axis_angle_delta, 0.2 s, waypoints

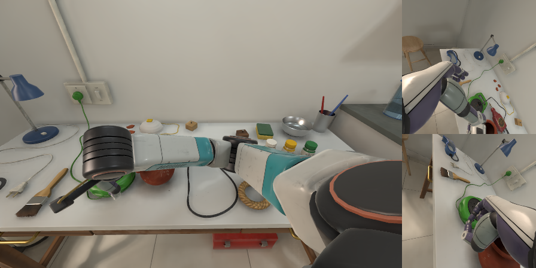R 486 -83 835, 1 -5 -100, 100 9 1, 0, tips 18 36 104, 19 57 104, 7 33 70, -8 29 64, -17 31 56. L 546 70 1144, 24 -80 -56, -75 -52 41, 93, tips 15 10 122, 21 -103 119, 4 -105 123, -13 -106 119, -28 -102 98. Camera 140 -63 1201, 57 -59 -58, -72 -70 0

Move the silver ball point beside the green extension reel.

right position: -0.7 0.1 -3.3; rotation: 0.55 -0.53 0.65 0.2; thumb: 0.0 0.5 -0.4; index: 0.1 -0.8 -0.5; middle: 0.0 0.0 0.0; ring: 0.0 0.0 -0.1; little: 0.1 0.0 0.0
left position: 0.0 0.0 0.0
